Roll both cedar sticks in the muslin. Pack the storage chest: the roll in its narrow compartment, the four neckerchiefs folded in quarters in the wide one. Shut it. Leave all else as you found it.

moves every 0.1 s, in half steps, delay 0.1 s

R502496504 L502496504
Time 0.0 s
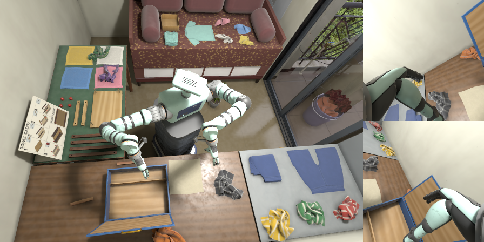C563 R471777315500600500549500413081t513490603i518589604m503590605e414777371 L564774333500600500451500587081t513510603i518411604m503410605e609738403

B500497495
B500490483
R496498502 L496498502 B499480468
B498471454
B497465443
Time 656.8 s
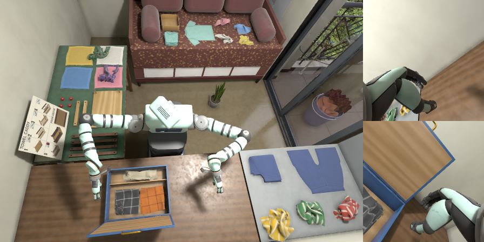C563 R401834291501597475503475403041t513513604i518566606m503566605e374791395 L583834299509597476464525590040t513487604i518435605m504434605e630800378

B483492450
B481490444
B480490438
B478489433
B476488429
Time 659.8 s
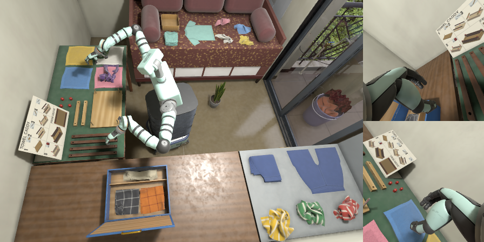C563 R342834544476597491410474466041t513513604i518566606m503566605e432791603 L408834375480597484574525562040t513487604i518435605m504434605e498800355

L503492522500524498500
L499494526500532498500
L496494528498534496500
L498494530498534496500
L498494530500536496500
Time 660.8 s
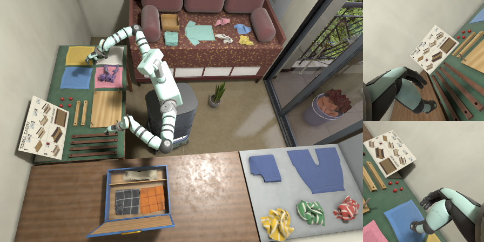C563 R342834544476597491410474466041t513513604i518566606m503566605e432791603 L407832390480598495598520508040t513487604i518435605m504434605e501800355

L498494530500534496500
L498492530500534496500
L498492530500534496500
L498494530500536496500
L496494530500536496500
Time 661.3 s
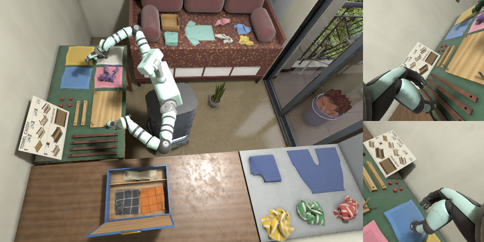C563 R342834544476597491410474466041t513513604i518566606m503566605e432791603 L406831398483599500596516479040t513487604i518435605m504434605e498801355

L496494530500534496500
L498494530500534496500
L498494530500534496500
L498494530500534496500
L498494530500536498500
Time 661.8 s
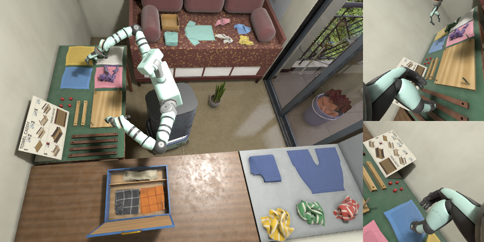C563 R342834544476597491410474466041t513513604i518566606m503566605e432791603 L404830408489599505583512445040t513487604i518435605m504434605e489805356

L498492530500536498500
L496494530500532496500e455508512
L497494526498528496500e459504512
L499494520498522498500e467506510
L501496514500516498500e480504507
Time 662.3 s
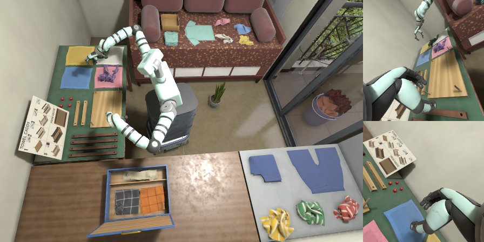C563 R342834544476597491410474466041t513513604i518566606m503566605e432791603 L403829415494600507562509422040t513487604i518435605m504434605e479807358

L504496508500510498500
L504496504500504500500
hold
hold
hold
R507496482500498500500
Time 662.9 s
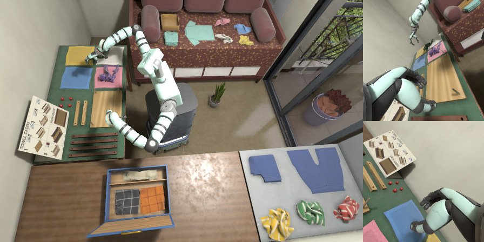C563 R342834544476597491410474466041t513513604i518566606m503566605e432791603 L403829417495600507557509418040t513487604i518435605m504434605e478806359

R512498463502494498500
R517498443502490498500
R522498427502486496500
R524500421502486496500
R522500419502486496500
